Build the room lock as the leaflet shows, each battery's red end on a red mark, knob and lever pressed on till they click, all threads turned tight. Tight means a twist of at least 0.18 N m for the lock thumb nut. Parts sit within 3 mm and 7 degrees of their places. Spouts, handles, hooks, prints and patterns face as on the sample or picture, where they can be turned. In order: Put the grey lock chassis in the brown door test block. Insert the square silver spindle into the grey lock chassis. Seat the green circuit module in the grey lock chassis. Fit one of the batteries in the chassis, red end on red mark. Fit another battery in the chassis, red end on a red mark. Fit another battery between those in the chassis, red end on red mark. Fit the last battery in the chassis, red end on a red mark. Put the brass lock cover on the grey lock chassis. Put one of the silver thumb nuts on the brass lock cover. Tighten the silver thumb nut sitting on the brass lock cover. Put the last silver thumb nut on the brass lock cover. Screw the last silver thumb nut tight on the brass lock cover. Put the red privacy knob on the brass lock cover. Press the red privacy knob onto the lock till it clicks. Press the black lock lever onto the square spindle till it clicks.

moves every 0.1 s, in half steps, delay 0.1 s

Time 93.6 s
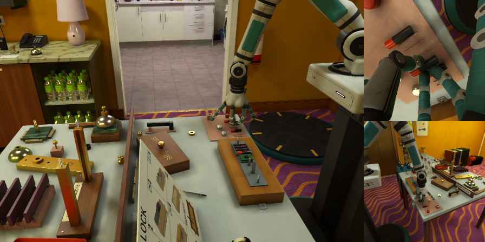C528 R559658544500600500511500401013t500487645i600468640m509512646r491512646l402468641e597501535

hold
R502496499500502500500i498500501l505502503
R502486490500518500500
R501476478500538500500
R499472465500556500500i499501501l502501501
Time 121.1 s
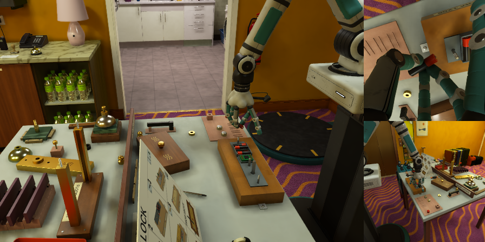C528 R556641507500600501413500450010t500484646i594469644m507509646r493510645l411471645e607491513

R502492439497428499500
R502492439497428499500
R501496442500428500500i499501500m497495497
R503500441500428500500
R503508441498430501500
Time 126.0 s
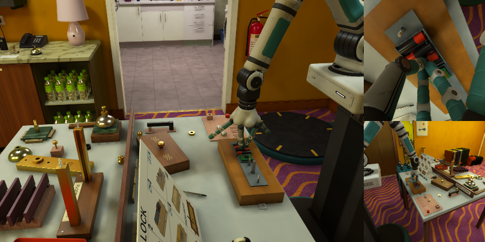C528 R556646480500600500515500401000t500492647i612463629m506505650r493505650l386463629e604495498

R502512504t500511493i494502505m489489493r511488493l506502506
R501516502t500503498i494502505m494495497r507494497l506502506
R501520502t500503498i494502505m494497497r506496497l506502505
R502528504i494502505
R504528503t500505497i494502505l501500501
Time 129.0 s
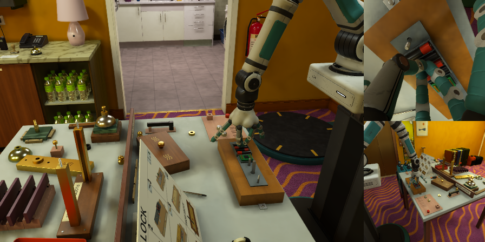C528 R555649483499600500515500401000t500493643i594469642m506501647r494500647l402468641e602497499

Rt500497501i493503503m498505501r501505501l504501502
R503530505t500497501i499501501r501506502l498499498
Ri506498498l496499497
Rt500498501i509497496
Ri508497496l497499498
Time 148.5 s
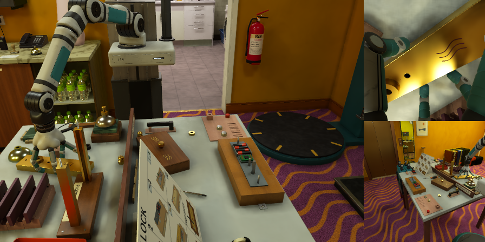C528 R381661469500600500483500401076t500455646i613463629m527537647r473537647l387464629e407535545

Rt500501500m499499500r500499500
Rt500514496i498501502m492490497r507490497l502500501
Rt500527489i496501504m485480492r515480492l504501504
Rt500536482i494502505m481473486r520473486l507502506
Ri494502505r518473487l506502505
Rt500536482i494502505m482472486r518472486l506502505
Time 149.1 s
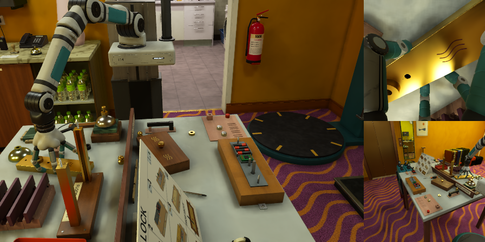C528 R381662469500600500483500401069t500458646i608465633m524535646r476535646l393465634e407535545

R501488502t500535483i494502505l506502505
R501478502i494502505l506502505
R500464500
R498452501i494502505m483471487r517471487l506502504
R499452503
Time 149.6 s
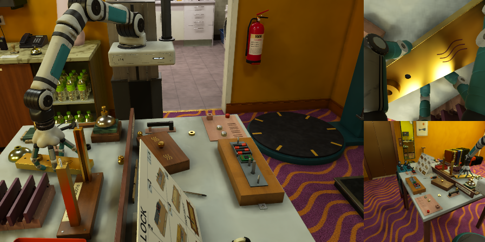C528 R381657469500600500483500401068t500459646i606466635m524535646r476535646l395466636e407531546

R501460502
R501476502
R501488502500498500500
Ri494502505m484471486r515471486
hold
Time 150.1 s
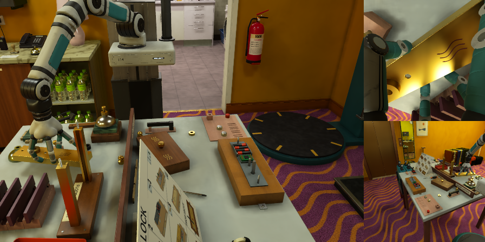C528 R380650469500600500484500401068t500458646i606465635m524535646r477535646l396466637e408527547

R501494502
R506478504500498500500
R516458510500492500500
R537440522500476500500
R556434535500462500500
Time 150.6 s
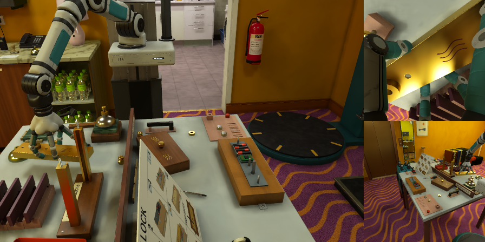C528 R383645470500600500489500401068t500458646i606465635m524535646r476535646l396466637e409524549

R572438541500452500500m484470486r514470486
R581448546500446500500
R584456547500444500500
R583462549500444500500
R583466549502444499500
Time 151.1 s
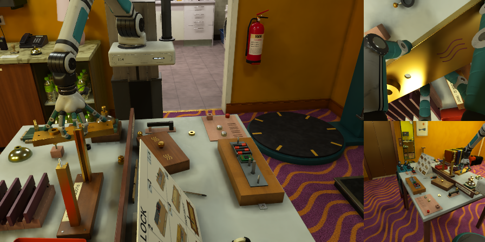C528 R403631482500600499536499407068t500458646i606465635m524535646r476535646l396466637e419505558

R583468549502446499500
R584470547502446499500
R582472548500444500500m485470486r513469486
R582474548500444500500
R583476549502444499500
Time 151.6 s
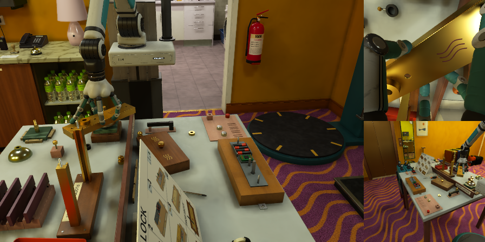C528 R428623496499600499581500442068t500458646i606465635m524535646r476535646l396466637e432491571

R583478549502444499500
R582478548500444500500
R582478548500446500500
R580480549502446499500
R580482549501444497500m486470486r513469486
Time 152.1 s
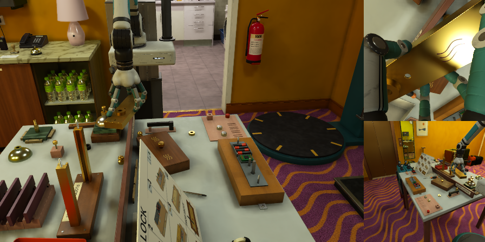C528 R449618507499600500599501485068t500458646i606465635m524535646r476535646l396466637e439486580

R582482548501444497500
R582482548500444500500
R580482549500444500500
R579484547501446497500
R575486547501448497500
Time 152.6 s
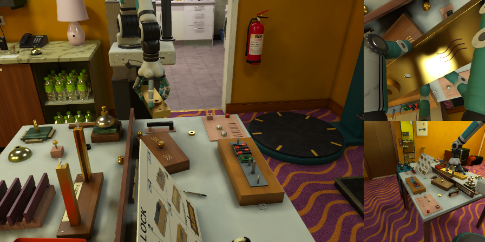C528 R472615520499600500593501538068t500458646i606465635m524535646r476535646l396466637e446482589

R559488536500458500500
R541490525500472500500
R519494513501486497500t500536482m487470486r512469486
hold
hold
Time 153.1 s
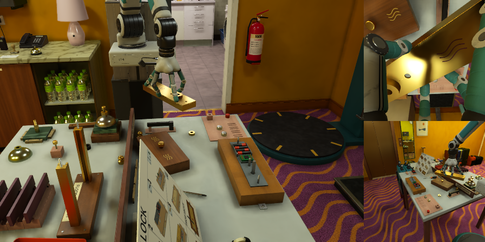C528 R484613527500600500578500563068t500458646i606465635m525534646r476535646l396466637e450481593

hold
R499496503
hold
R496496502
Rt500536483m488470487r511469487
hold
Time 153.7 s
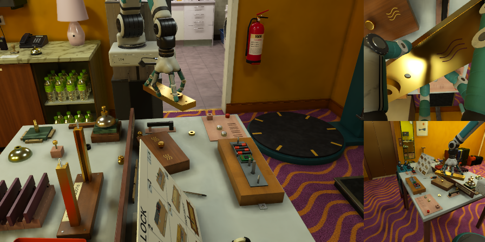C528 R484613527500600500578500562068t500458646i606465635m525534646r476535646l396466637e450481593

hold
B500501500
B499503498
B497507496
B495511495
R500496504 B494514493
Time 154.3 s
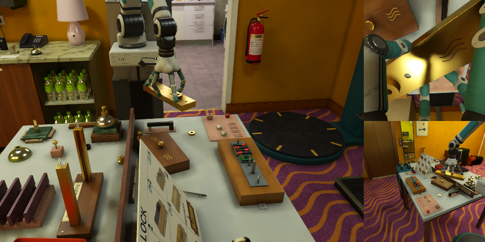C528 R484613527500600500579499562068t500458646i606465635m525534646r476534646l397466637e451481594

B493518491
Rt500537482m489470487r510469487 B491521490
B490525488
B489528486
B488531485
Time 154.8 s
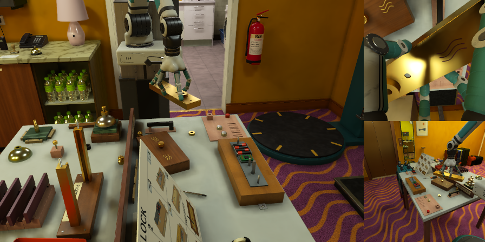C528 R491613531500600500581500559068t500458646i606465635m525534646r476534646l397466637e462481600

B486533484
B485536482
B484539480
B483542479
B483544479
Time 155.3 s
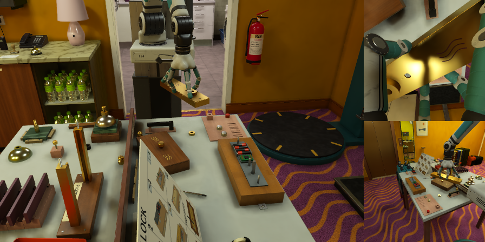C528 R503613537500600500585500553068t500458646i606465635m525534646r476534646l397466637e478481608

B482546478
B481548476
Rt500536482r509469486 B480550475
B480552475
B479553474
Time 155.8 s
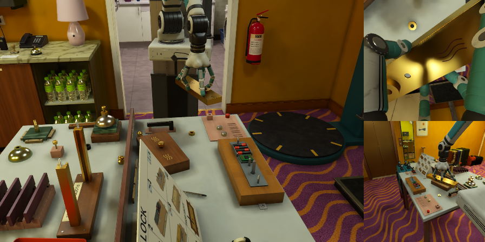C528 R518613543500600500589500545068t500458646i606465635m525534646r476534646l397466637e501481616

B479554474
B479554473
B479555473
B478555473
Rm490470487r508469487 B478555473
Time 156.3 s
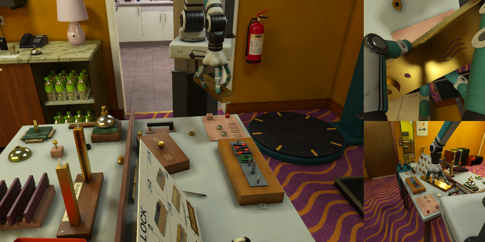C528 R535613548500600500593500537068t500458646i606465635m525534646r476534646l397466637e522481622

B479555473
B479555473
B479554473
B479553474
B480551475
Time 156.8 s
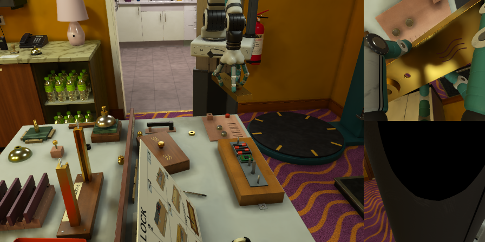C528 R554613552500600500596500527068t500458646i606465635m525534646r475534646l397466637e548481627

B480550475
B481549476
B481547477
B482545478
B483542479
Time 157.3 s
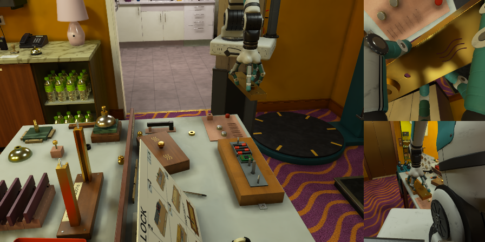C528 R572613554500600500598500518068t500458646i606465635m525534646r475534646l397466637e573481629

Rm491470487 B484540480
B485537482
B486535483
B487532484
B489529486
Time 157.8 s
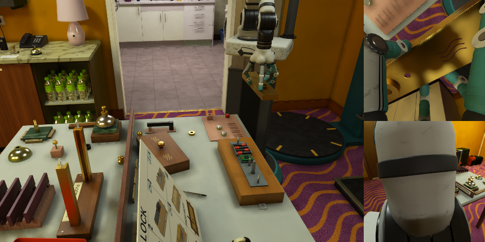C528 R586613554500600500599500511068t500457646i606465635m525534646r475534646l397466637e592481629

B490525488
B491522489
B492518490
B494515492
Rm492470488r507469487 B495512495
